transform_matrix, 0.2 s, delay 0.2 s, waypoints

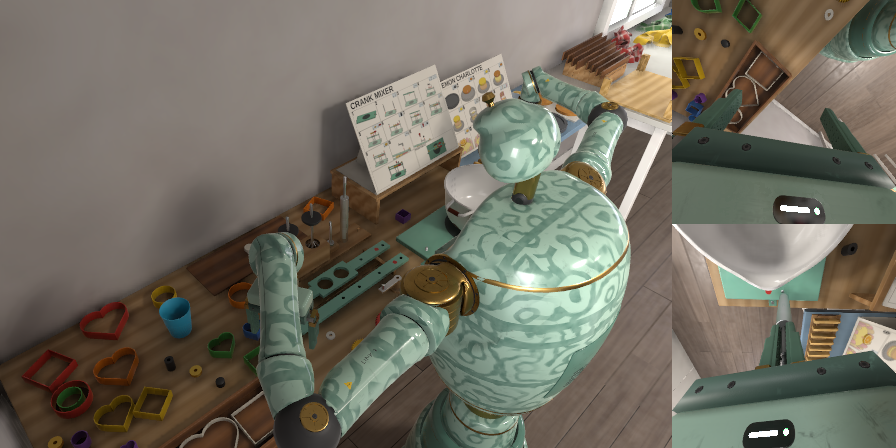R 409 -647 1048, 1 0 -100, 96 26 1, 8. L 256 415 1118, -1 1 -100, -86 -50 0, 110. Base. Camera -289 767 1943, 57 -51 -65, -67 -75 0
right matrix: -0.265 0.964 0.011 0.409 0.964 0.265 0.004 -0.647 0.001 0.011 -1.000 1.048; gripper: 0.008
left matrix: 0.502 -0.865 -0.005 0.256 -0.865 -0.502 0.008 0.415 -0.009 0.001 -1.000 1.118; gripper: 0.110
base: 0.000 0.000 0.000

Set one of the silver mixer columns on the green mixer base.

right matrix: -0.273 0.962 0.009 0.405 0.962 0.273 0.009 -0.638 0.006 0.012 -1.000 1.042; gripper: 0.000
left matrix: 0.502 -0.865 -0.005 0.256 -0.865 -0.502 0.007 0.416 -0.009 0.001 -1.000 1.118
base: 0.000 0.000 -0.001
